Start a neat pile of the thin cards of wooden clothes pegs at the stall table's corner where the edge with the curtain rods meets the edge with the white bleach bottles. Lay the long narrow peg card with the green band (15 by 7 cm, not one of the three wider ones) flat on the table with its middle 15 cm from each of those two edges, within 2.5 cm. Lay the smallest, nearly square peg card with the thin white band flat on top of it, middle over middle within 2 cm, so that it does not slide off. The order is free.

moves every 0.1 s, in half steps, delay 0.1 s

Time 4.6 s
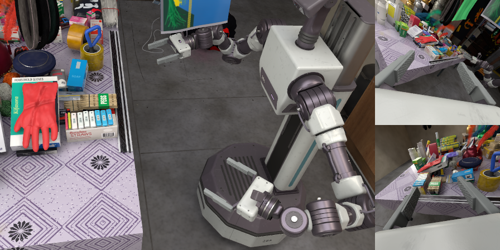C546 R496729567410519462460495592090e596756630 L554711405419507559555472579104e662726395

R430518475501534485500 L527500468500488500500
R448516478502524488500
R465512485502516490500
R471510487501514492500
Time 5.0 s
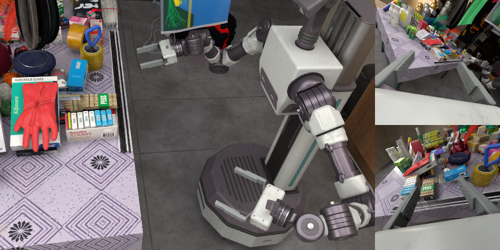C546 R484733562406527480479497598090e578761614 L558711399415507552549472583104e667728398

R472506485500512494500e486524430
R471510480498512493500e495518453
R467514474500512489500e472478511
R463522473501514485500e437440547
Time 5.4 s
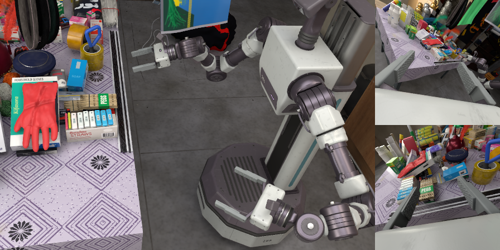C546 R478735558406532488486498599090e574764603 L559711399415507552549472583104e667728398

R457526473502516484500e422428535
R457532462502514479500e432466465
R459542439503504471500e455512382 L502498501
R468546421502494467500e478536335
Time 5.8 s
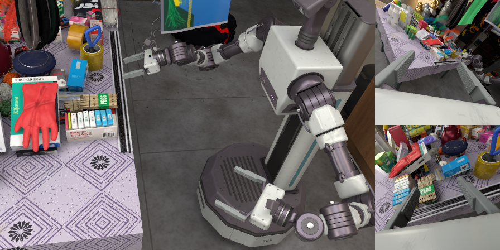C546 R469741551410544497495498600090e562754607 L558711400415507553549472583104e667728398

R483546421500484466500
R501540436498480471500
R508528456499482480500
R509516476500488489500
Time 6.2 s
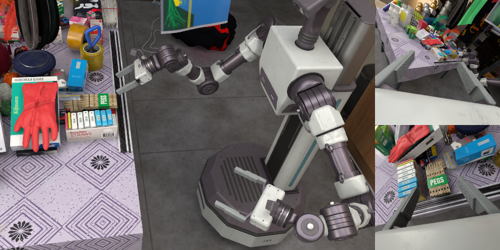C546 R466749537422562489485499599090e561761575 L558711399415507553549472583104e667728398

hold
hold
hold
hold
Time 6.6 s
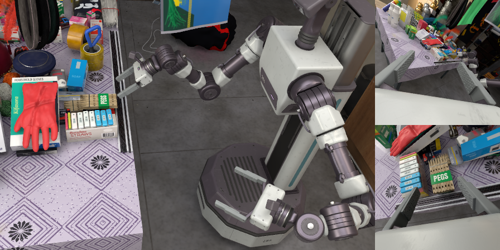C546 R467751535425564486481499598090e562762567 L559711399415507553549472583104e667728398

hold
hold
L501496503
R501498503 L502496505
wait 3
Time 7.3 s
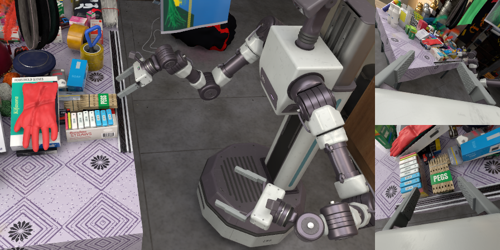C546 R467751535425564486481500598090e562762567 L559711400415507553549472583104e667728398

R501498503
R501496503 L502500501
Re495504490 L502504501e498508499
Re493510484 L501512503e498516499
Re490514481 L501518503e498522499
R502496501e487516482 L501524503e500526500
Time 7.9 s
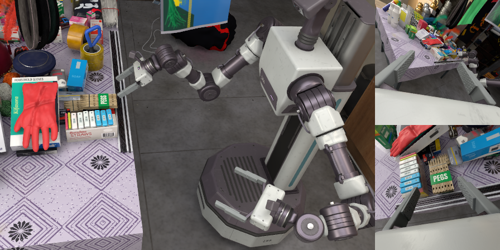C546 R467751535425564486481500598090e562763566 L559712400415507552549472583104e667730398

Re486518482 L501528503e500530500
Re484520481 L501534503e498536499
Re480520479 L501538503e498540499
Re478522479 L502542501e498544499
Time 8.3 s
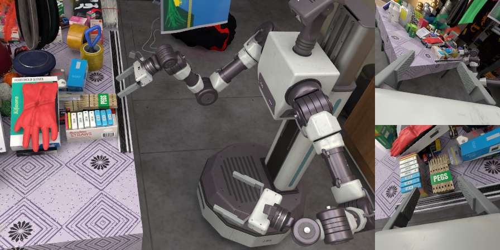C546 R467750535425564486481500598090e560766562 L559718400415507553549472583104e667736398

Re476522478 L502544501e500546500
Re476522480 L502546501e500546500
Re475520482 L501546503e500548500
Re477520482 L501546503e498548499
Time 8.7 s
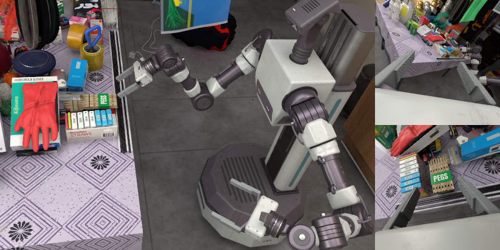C546 R467750535425564486481500598090e555770557 L559727400415507552549472583104e667744398

Re476518484 L501544503e498546499
Re477518487 L501542503e498544499
R501498503e479516488 L501538503e499542497
Re480514490 L501534503e498538499
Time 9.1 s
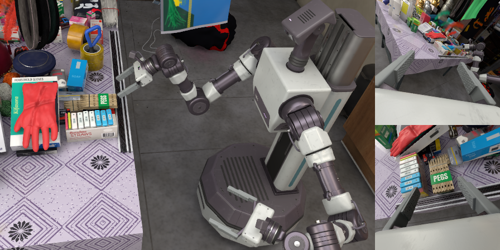C546 R467750535425564486481500598090e551774554 L559736400415507553549472583104e667754398

Re484512492 L502530501e500532500
R501500503e487510495 L502524501e500526500
Re491508496 L502518501e500520500
L501512503e500514500
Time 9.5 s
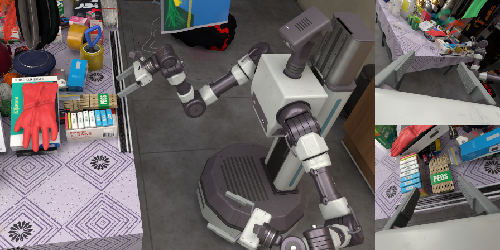C546 R467750535425564486481500598090e548776552 L559743400415507552549472583104e667760398

hold
hold
hold
R487516501500500500497
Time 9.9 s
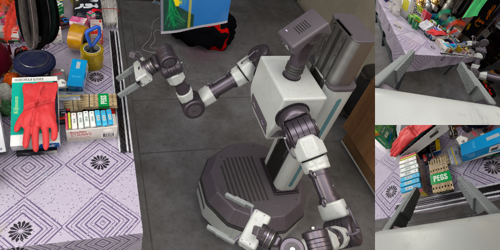C546 R467750535425564486481500598090e547777552 L559744400415507552549472583104e667762398

R472534500
R457554501498500499500
R452560501
R455560500
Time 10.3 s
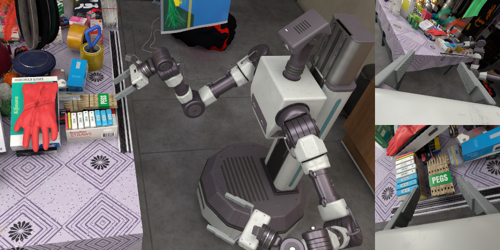C546 R463756535425565486481500598087e547778554 L559744400415507553549472583104e667762398

R460554498
R469544497499498502500
R477536498
R487520499
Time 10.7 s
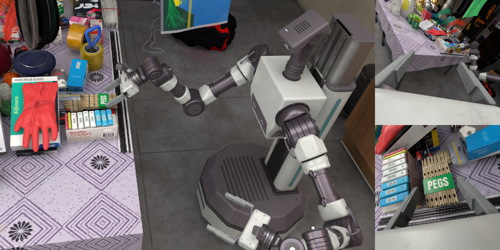C546 R454767535425565485481500598087e548781560 L559744400415507553549472583104e667762398

hold
hold
R502498501500500500480
hold
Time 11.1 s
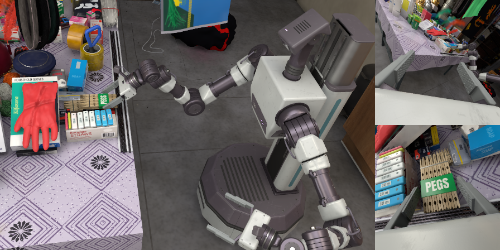C546 R453769534425564485481500598087e548782561 L559744400415507553549472583104e667762398

hold
R501498503
hold
hold
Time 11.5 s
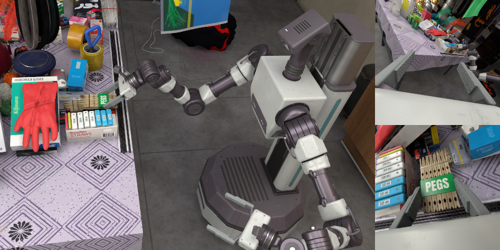C546 R453769534425564485481500598073e548782561 L559744400415507553549472583104e667762398

hold
hold
R502474501
R503448499
R504420484499498502500
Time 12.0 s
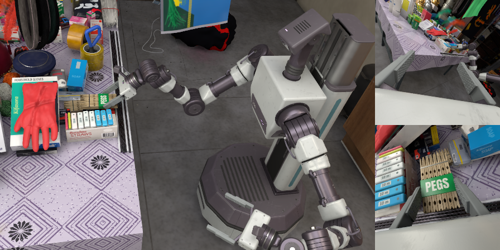C546 R453769534425565485481500598073e548781561 L559744400415507553549472583104e667762398

R507414464499496502500
R510432429500492500500
R515462401500490500500
R515488382500488500500
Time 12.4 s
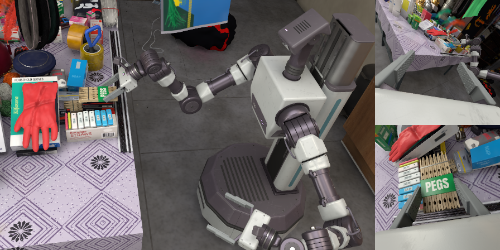C546 R454754528425564483478500598073e543772554 L559744400415507553549472583104e667762398

R516496380499486502500
R517496378499484502500 L501498503
R518498381499486502500
R519500379498484499500
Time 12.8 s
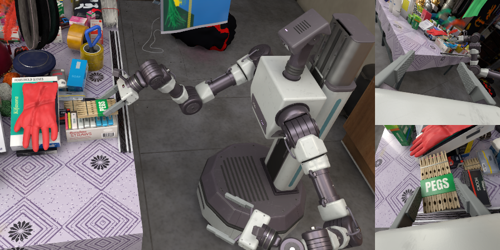C546 R456753504427564477470500595073e542768547 L559744400415507553549472583104e667762398

R519506379498484499500
R519512377498480499500
R521520379499478502500
R521528384499476502500
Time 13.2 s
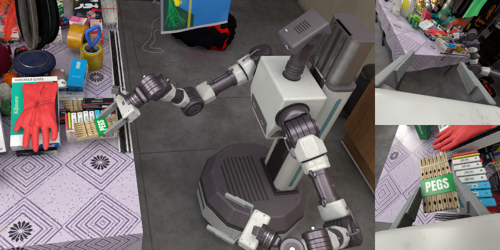C546 R459754480430565469460500592073e542762539 L559744400415507553549472583104e667762398

R524538383499474502500e503474471
R524546387497470501500e499470476
R524554392498468499500e495464479
R524560398498468499500e499466476
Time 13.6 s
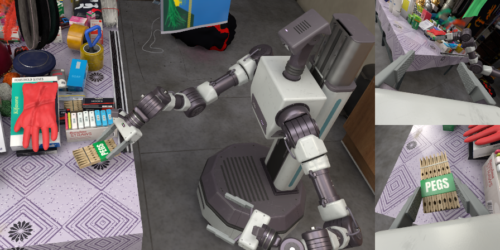C546 R463761458436564458445499584073e543757533 L559744400415507552549472583104e667762398

R522558408498470499500e499462474
R519546428497474501500e500466477
R514530452499482502500e501470481
R509514476500490500500e502480488
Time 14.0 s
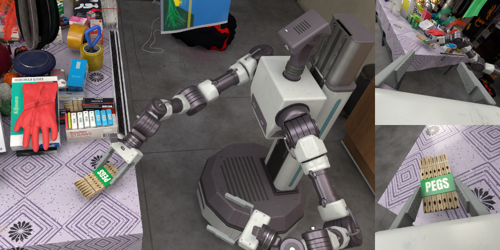C546 R467773440445564447430500572073e543750529 L559744400415507552549472583104e667762398

R505504491498496499500e500490494
hold
hold
hold
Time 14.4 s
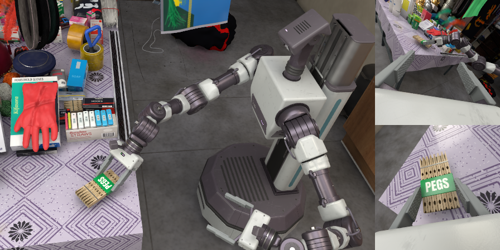C546 R468775436448564444427500568073e543748528 L559744400415507553549472583104e667762398

R496512494
R490528488
R490536488
R494532493500500500515
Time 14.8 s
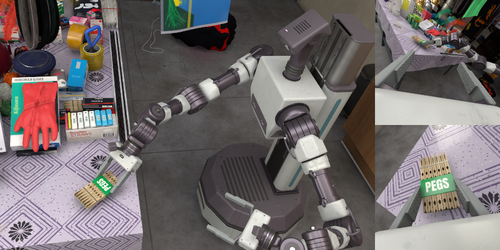C546 R467778435448564444427501568073e543747526 L559744400415507553549472583104e667762398

R498518499
hold
hold
hold
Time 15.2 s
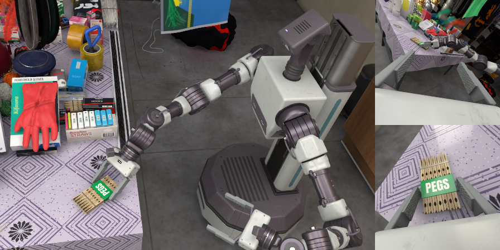C546 R466782434448564444427501568088e544745524 L559744400415507553549472583104e667762398

hold
R507480509500500500500
R513458518
R512430537500502500500
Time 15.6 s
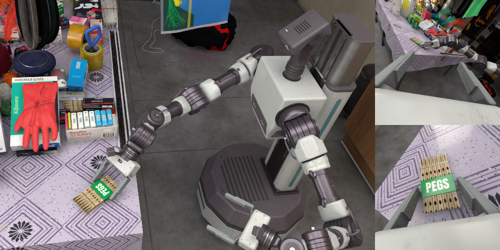C546 R467780434448564444427500568088e544746525 L559745400415507553549472583104e667762398

R506418556501506498500
R491420580501512496500e482504530
R477432594502516494500e483498528
R464446604503520493500e483494528
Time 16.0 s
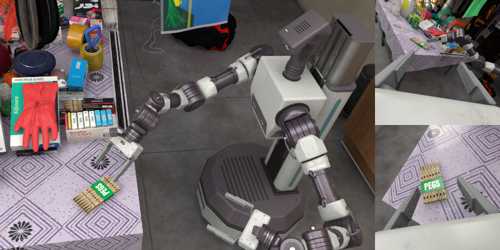C546 R466766446446565447431501572088e540748531 L559744400415507553549472583104e667762398

R461450607505520493500
R460456609505520493500
R460462611505520493500
R458470615503522493500
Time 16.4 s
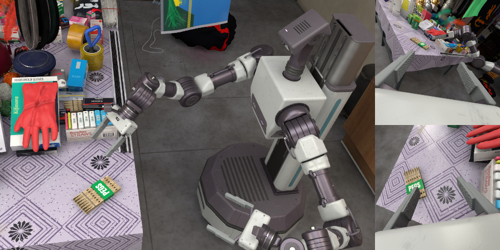C546 R459757466442569456441502580088e537747537 L559744400415507553549472583104e667762398

R458478615503522493500e483488532
R457488616505522493500e485494535
R457494616505522493500
R457502618505524493500
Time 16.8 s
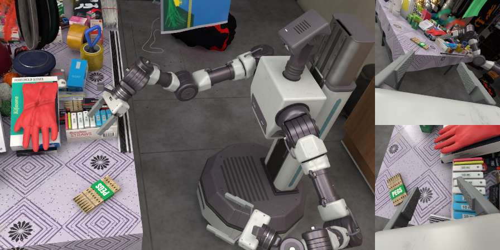C546 R450754487440572466453502588088e534745543 L559744400415507553549472583104e667762398

R455506618504524495500
R457510616504522495500
R457510616503522493500
R459510613503522493500
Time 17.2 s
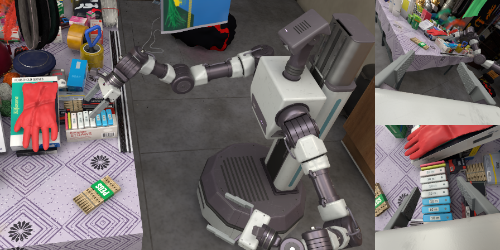C546 R442756510439576477466501594088e530743553 L559744400415507553549472583104e667762398

R463508602504520495500e489486545
R471506581503516497500
R482504559501510496500
R490502531501506498500
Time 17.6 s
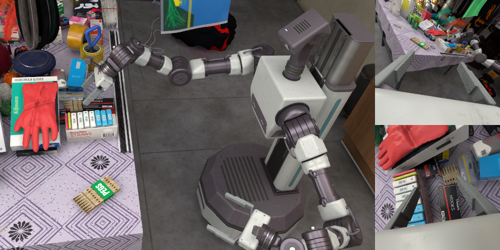C546 R435757527440578486478501598088e528741562 L559744400415507553549472583104e667762398

hold
R501498503
hold
hold
R502520501499498502500
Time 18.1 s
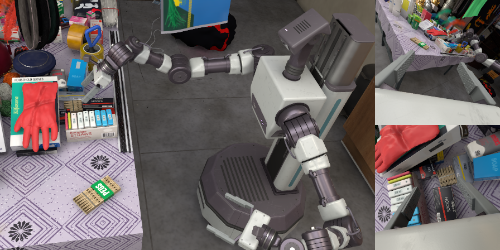C546 R434758530440579487480500598088e528739564 L559744400415507553549472583104e667762398

R503544499
R503570499499498502500
R500576500
R502578501499500502500
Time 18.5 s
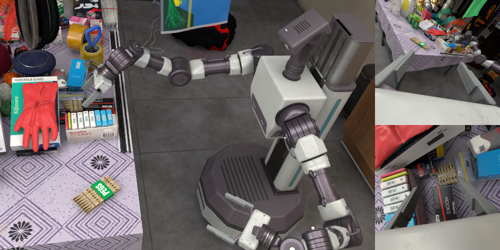C546 R434765530439578487479500598088e529745565 L559744400415507553549472583104e667762398

R502572501
R502556501
R502540501499500502516
R500520506
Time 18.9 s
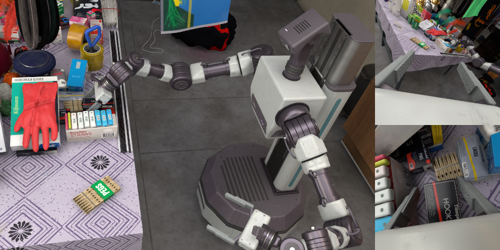C546 R434779530439578487479500598088e531753568 L559744400415507553549472583104e667762398

R499508513
R495498518
R497498520
R495498524e500500506
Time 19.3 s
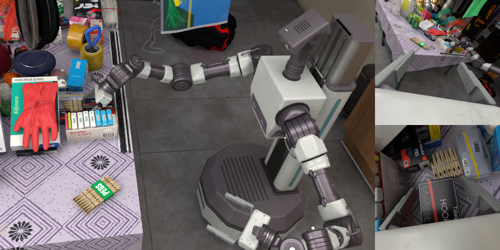C546 R433782531438577486479500598104e531755570 L559744400415507553549472583104e667762398

R496498522
R491498512
R486500503500498500500
R477500493
